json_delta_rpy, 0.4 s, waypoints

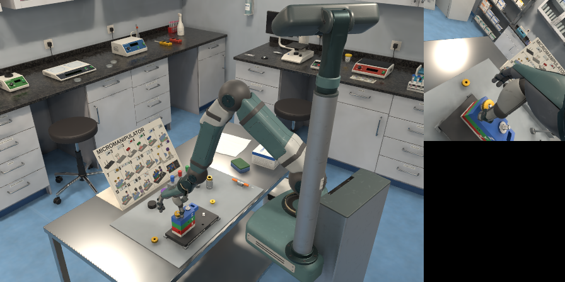R 524 194 135, 0 0 -100, 93 36 0, 76, tips 14 1 124, 24 92 125, 6 92 125. Base. Camera -471 874 1125, 65 -58 -49, -67 -74 0

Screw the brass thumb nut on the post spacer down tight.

{"arm": {"position": {"x": -11.6, "y": -5.9, "z": -0.5}, "rotation": {"roll": -7.4, "pitch": -4.1, "yaw": 11.5}, "grip": 0.66, "thumb": {"thumb_x": 0.3, "thumb_y": 0.2, "thumb_z": 0.0}, "index": {"index_x": -0.2, "index_y": -13.3, "index_z": 0.0}, "middle": {"middle_x": 0.0, "middle_y": -13.2, "middle_z": 0.0}}}
